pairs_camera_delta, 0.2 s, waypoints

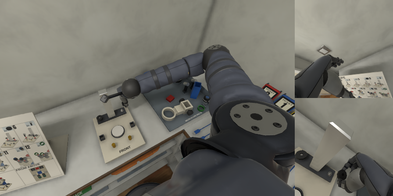R -118 23 693, 0 64 77, -44 -69 58, 14, tips 15 26 124, 15 66 126, 6 45 62, -10 42 56, -22 42 51. L -475 -8 267, 0 64 77, 65 59 -49, 96, tips 15 12 123, 21 -106 124, 4 -106 125, -13 -107 122, -28 -104 102. Base. Head -40 50. Camera 644, 0 -64 -77

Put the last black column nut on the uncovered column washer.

R: position x=-21 y=+18 z=+12 rotation rx=+0.0 ry=-0.4 rz=+0.4 grip=-14 thumb thumb_x=+2 thumb_y=+19 thumb_z=-6 index index_x=+3 index_y=-18 index_z=-5 middle middle_x=+0 middle_y=+0 middle_z=+0 ring ring_x=+0 ring_y=-1 ring_z=+1 little little_x=+0 little_y=+0 little_z=+0 | L: position x=+0 y=+0 z=+0 | base forward=+0 left=+0 turn_left=+0.0 | head pan=+0.1 tilt=-0.2
